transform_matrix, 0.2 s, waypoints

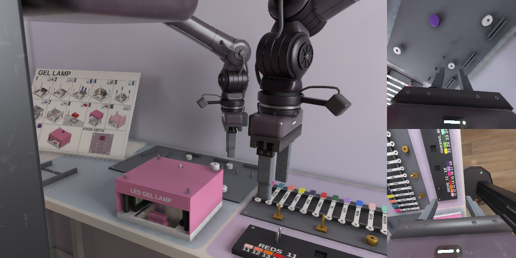R 275 -162 143, 0 0 -100, -99 -10 0, 70. L 581 118 56, 0 -1 -100, 78 63 -1, 33. Base. Camera -205 -376 375, 75 61 -27, 63 -78 1
right matrix: 0.102 -0.995 0.001 0.275 -0.995 -0.102 0.001 -0.162 -0.001 -0.001 -1.000 0.143; gripper: 0.070
left matrix: -0.630 0.776 -0.004 0.581 0.777 0.630 -0.006 0.118 -0.002 -0.007 -1.000 0.056; gripper: 0.033
base: 0.000 0.000 0.000

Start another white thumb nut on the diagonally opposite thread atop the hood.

right matrix: 0.102 -0.995 0.001 0.275 -0.995 -0.102 0.000 -0.161 0.000 -0.001 -1.000 0.143
left matrix: -0.627 0.779 0.000 0.581 0.779 0.627 -0.005 0.117 -0.004 -0.004 -1.000 0.054
